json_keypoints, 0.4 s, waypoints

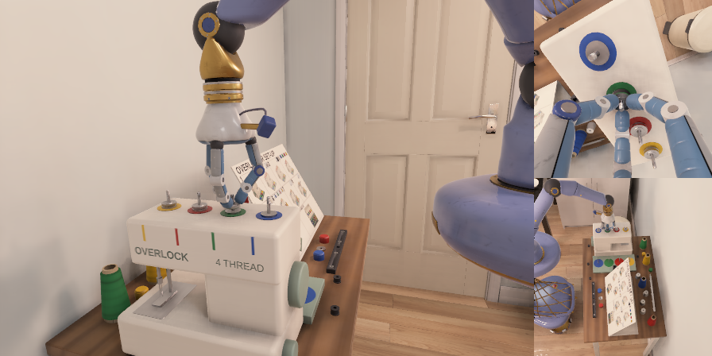R 548 183 266, 0 0 -100, 82 57 0, 11, tips 0 -14 145, 12 6 146, -12 6 145. Base. Camera 318 642 414, 33 -92 -23, -94 -33 -4
{"arm": {"points": [548.0, 183.0, 386.4, 535.0, 174.5, 266.4, 560.6, 192.3, 266.4], "thumb": [0.0, -14.3, 145.1], "index": [11.8, 6.4, 145.5], "middle": [-11.7, 5.8, 145.2]}, "base": [0.0, 0.0, 0.000]}

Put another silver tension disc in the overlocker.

{"arm": {"points": [547.9, 183.1, 379.8, 539.7, 177.8, 259.8, 556.1, 189.2, 259.8], "thumb": [0.0, -10.5, 143.6], "index": [4.7, 2.6, 142.0], "middle": [-5.1, 2.6, 141.8]}, "base": [-0.1, 0.2, 0.000]}
